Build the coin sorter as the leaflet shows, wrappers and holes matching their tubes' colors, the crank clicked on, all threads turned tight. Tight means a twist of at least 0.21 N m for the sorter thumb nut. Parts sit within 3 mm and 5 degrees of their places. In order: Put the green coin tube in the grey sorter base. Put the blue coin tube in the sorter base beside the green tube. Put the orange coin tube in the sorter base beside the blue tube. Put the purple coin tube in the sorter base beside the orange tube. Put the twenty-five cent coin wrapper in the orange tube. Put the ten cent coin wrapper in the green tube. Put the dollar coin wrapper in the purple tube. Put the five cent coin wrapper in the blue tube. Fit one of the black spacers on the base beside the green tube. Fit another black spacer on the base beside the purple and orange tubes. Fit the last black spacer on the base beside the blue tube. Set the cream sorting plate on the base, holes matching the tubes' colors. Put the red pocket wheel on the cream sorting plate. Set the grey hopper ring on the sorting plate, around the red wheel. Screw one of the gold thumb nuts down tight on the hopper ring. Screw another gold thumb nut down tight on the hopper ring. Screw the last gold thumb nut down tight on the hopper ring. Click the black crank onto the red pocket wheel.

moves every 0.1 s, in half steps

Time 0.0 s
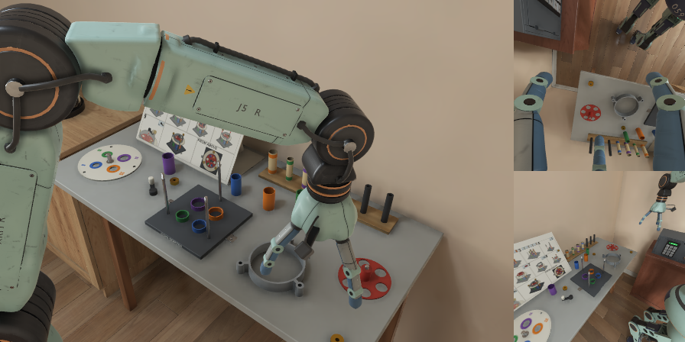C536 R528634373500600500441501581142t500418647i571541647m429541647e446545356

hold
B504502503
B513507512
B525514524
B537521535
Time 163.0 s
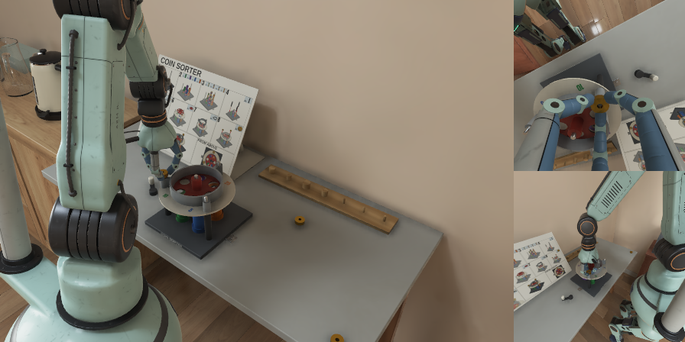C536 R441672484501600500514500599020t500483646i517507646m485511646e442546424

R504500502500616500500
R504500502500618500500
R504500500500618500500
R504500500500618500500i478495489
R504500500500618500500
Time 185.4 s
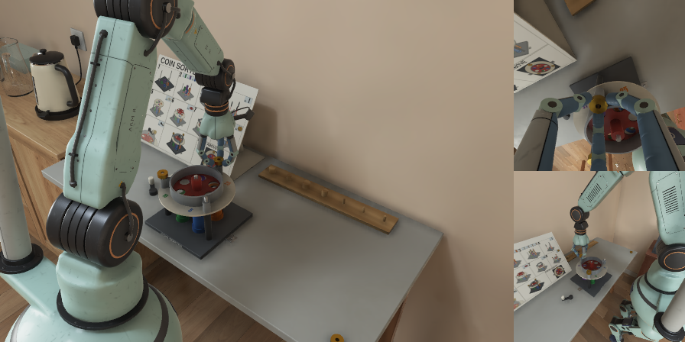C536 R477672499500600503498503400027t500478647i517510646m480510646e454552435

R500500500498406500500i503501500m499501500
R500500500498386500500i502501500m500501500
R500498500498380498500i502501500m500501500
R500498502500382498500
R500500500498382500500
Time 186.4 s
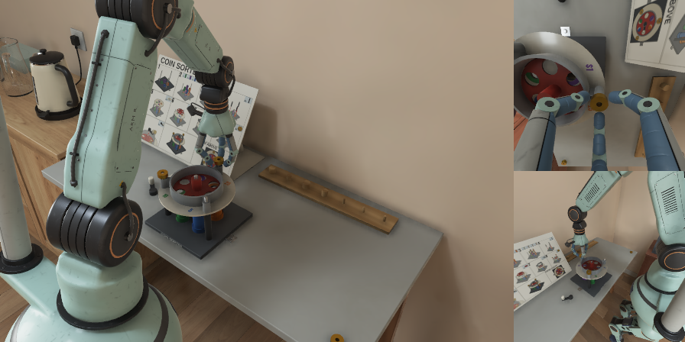C536 R477671499501600500592499540033t500475647i521512646m478512647e454553436

R500500500500384498500
R500500500500382498500
R500500500500384500500
R500500500498384500500
R500498500498384498500
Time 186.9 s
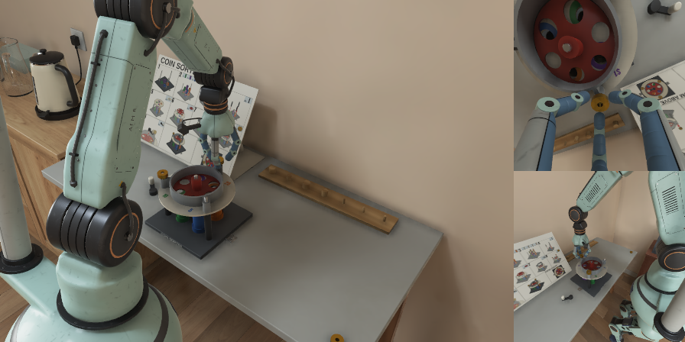C536 R477671499502600501496499600033t500475647i521512646m478513647e454552435

R500500500500384500500
R500500500500382500500
R500500500500382500500
R500500500500384498500
R500500500498384498500
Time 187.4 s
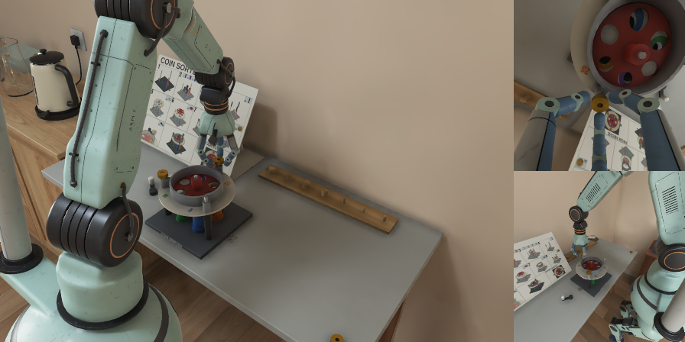C536 R477671499501600502409500542033t500475647i521512646m478513647e454552435

R500500500498382500500
R500500502500382500500
R500500500500382500500
R500500500500384500500
R500500500500392500500
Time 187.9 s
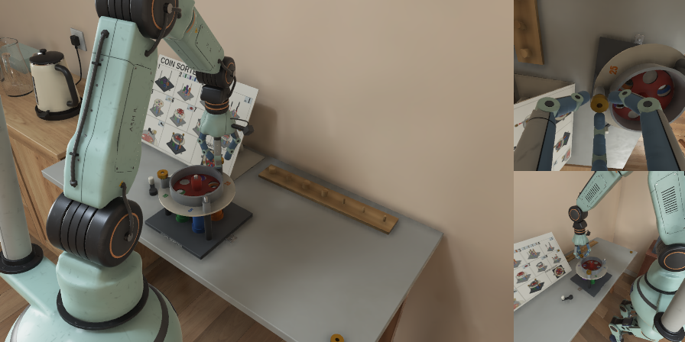C536 R477671499499600501422500437033t500475647i521512646m478513647e454553435

R500500500500434498500
R500500500500474498500
R500500500500496500500
hold
Rt500505500i496498501m505497500
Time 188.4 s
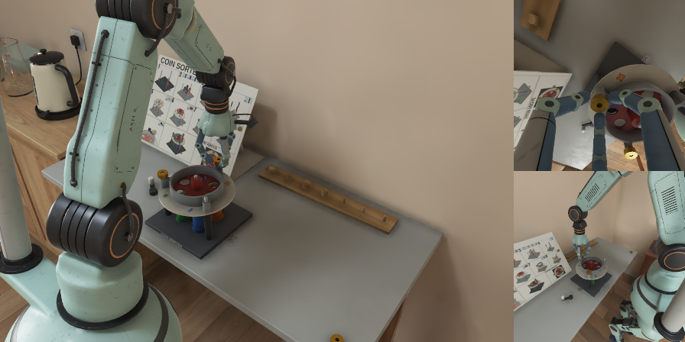C536 R477671499500600501444501417033t500475647i521512646m478513647e454553436

R500500500500504500500i492495501m509495500
R500500500500506500500t500505500i496498500m504497500
R500500500500506500500t500505500i495497500m501500500
R500500500500514500500t500503499i494497498m505497498
R500502500500554500500t500509495i486493493m513492493
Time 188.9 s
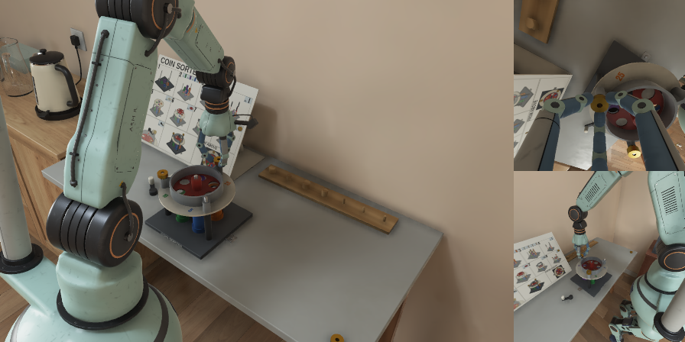C536 R477671499500600501440501420024t500481647i517509648m482511647e454553435

R500502500500594500500t500511494i483491490m517489491
R500500500500612500500t500511494i482492490m517489490
R500500500500616500500t500512494i481492489m518488489
R500500500502618500500t500514493i479491488m520487488
R500498502502618500500i478491487m521487487
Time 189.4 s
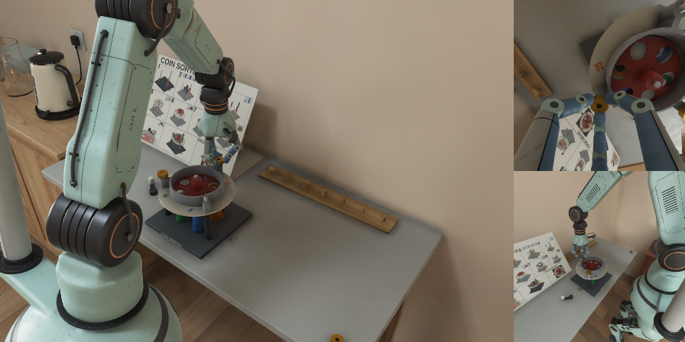C536 R477671499501600502401500510020t500482646i516508646m484510646e454552435

R502498502500616500500
R502500502500618500500
R502500502502616500500
R502498502502618500500
R502498502502618500500i477492487m520486488
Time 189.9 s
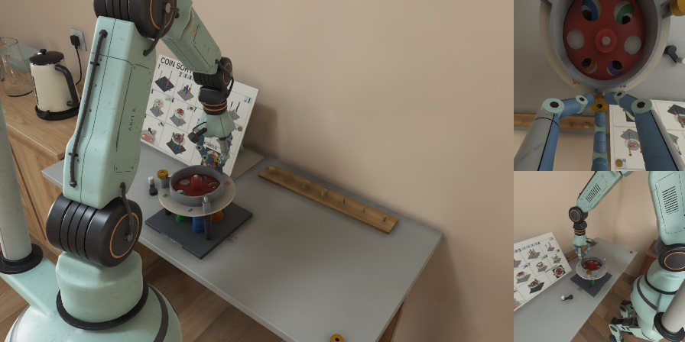C536 R476671499502600502463499593020t500482646i516507646m484510646e453552435

R502500502502618500500
R504498500502616500500
R504498500500618502500
R504500500500618502500i476493487
R504500500500620500500
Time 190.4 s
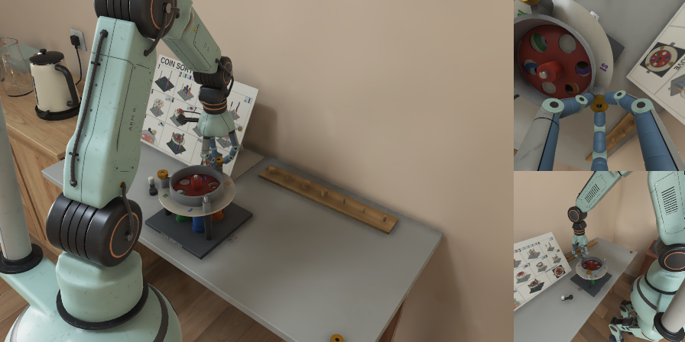C536 R476671499502600500566499575020t500482646i516507646m484510646e454553436

R502498498500620500500
R502500498502616500500
R502500498502616500500
R502498498500618500500t500515493i476494488m520487488
R502500498500618500500
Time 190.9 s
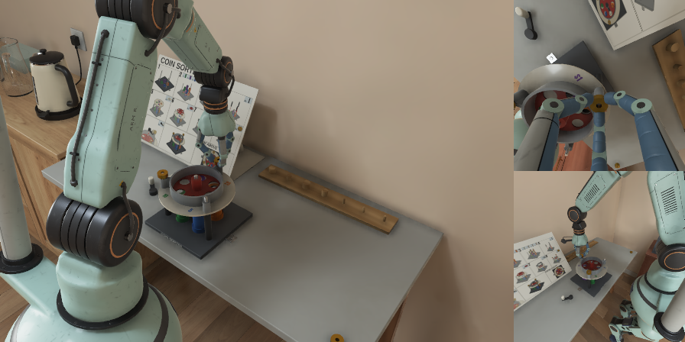C536 R476671499501600500597499474020t500482646i516508646m484509646e454553436

R502500498500618500500
R500500496500618500500
R500500498500620500500
R500500498500618500500
R500500498502610500500
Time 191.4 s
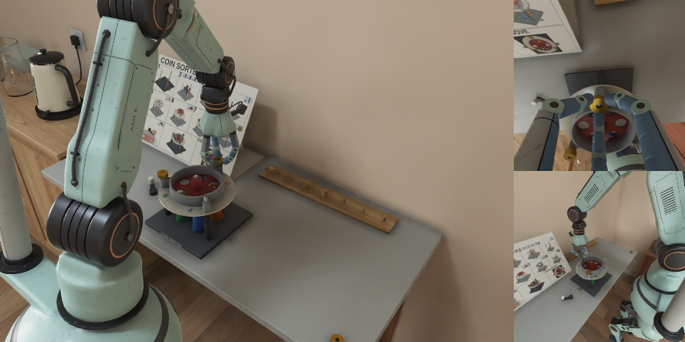C536 R477671499500600500521499402020t500482646i515509647m483509647e454553436

R498500498502570500500
R498500500500524500500
hold
hold
R498500500500496500500t500511495i483494491m517491491
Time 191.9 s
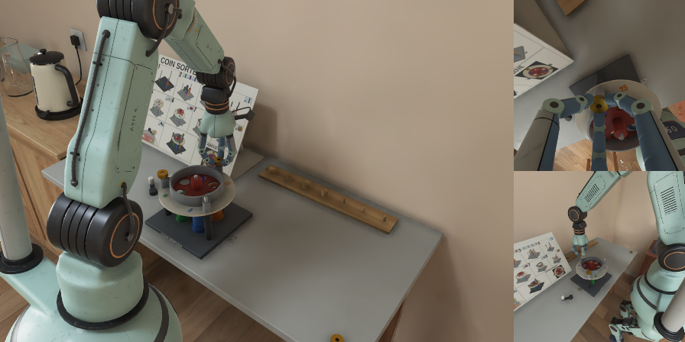C536 R477671499500600500489500401020t500482646i515509647m483509647e454553436

R498500500500494500500t500504499i494498498m506497498
R498500500500492500500t500499500i501500500m499500500
R498500500500484500500t500497500i503502500m497501500
R500500500500446500500t500495500i504502500m496502500
R500500500500404500500t500494500i506504500m496503500
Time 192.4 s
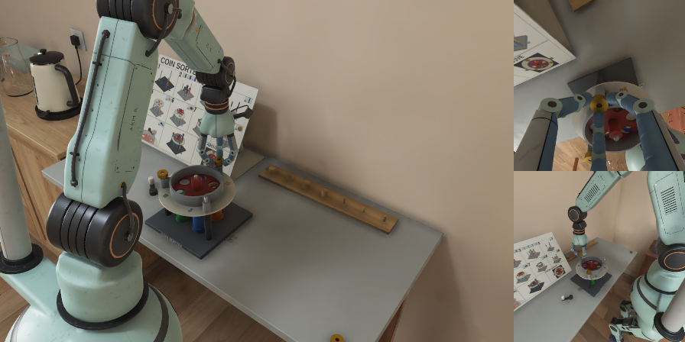C536 R477671499500600500510500400027t500478646i518510647m480510647e454553436

R500500500498386500500i504503500m498503500
R500500500498384500500t500499500i502501500
R500500500500382500500
R500500500500382500500
R500500500500380500500
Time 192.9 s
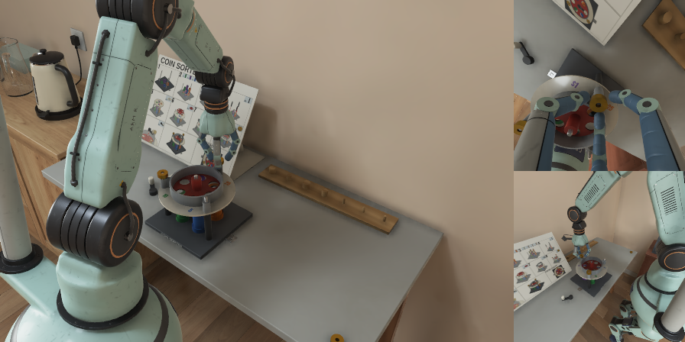C536 R477671499501600499593499462034t500475646i522512647m478513647e454553436

R500500500500382500500
R500500500500384500500
R500500500500384500500
R500500500498382500500
R500500500498382498500
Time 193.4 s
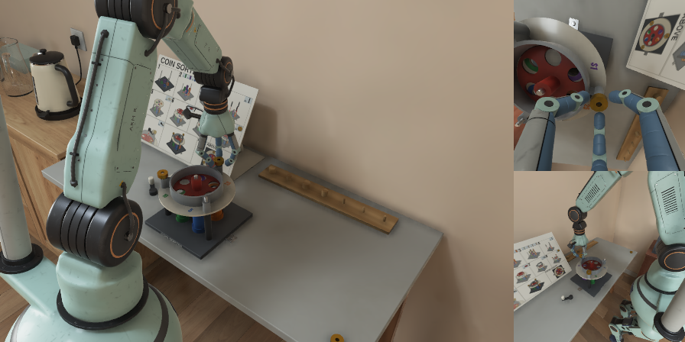C536 R477671499502600500582498557034t500475646i521512647m478513647e454553436

R500500500500382500500
R500500498500382500500
R500500500500384500500
R500500500498380500500
R500500500498380500500
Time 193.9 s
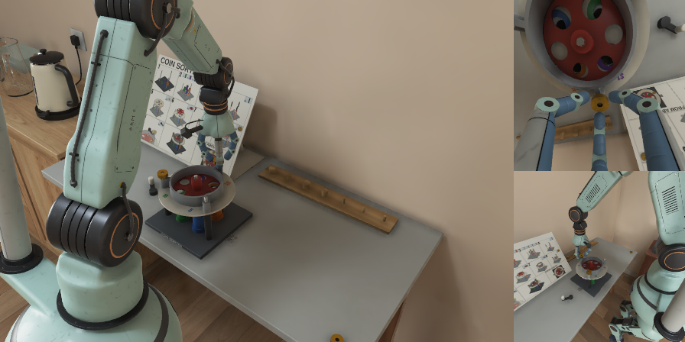C536 R477671499502600501475499597034t500475646i521512647m478513647e454552435

R500500500500382500500
R500500500500382500500
R500500500500384498500
R500500500500384498500
R500500500500382500500
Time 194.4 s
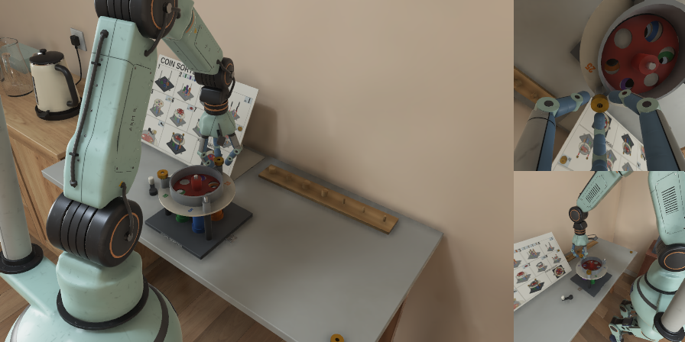C536 R477671499501600502402500521034t500475646i521512647m478513647e454552435

R500500500498382500500
R500500500498382500500
R500500500500382500500
R500500500500392500500
R500500500500432500500
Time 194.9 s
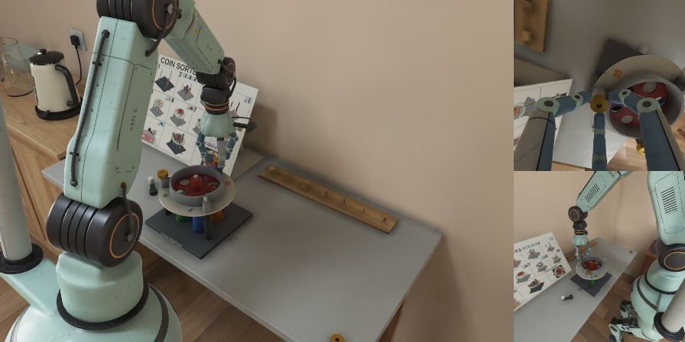C536 R477671499500600500436500423034t500475646i521512647m478513647e454553436

hold
hold
hold
R500500500500504500500t500510500i495497499m505497499
R500500500500506500500
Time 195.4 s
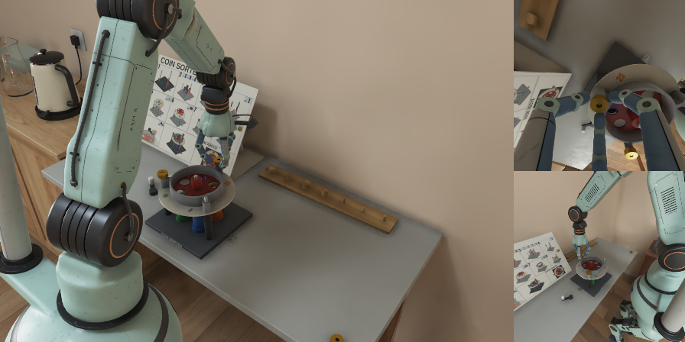C536 R477671499499600500444500417033t500476646i521512647m478513647e454553436

R500500500500506500500t500505500i495497500m505497500
R500500498500514500500t500499499i496498500m501499500
R500500498500554500500t500505498i497498498m503498498
R500500500500594500500t500512495i490495494m511493494
R500500500500614500500t500517493i484492491m517490491
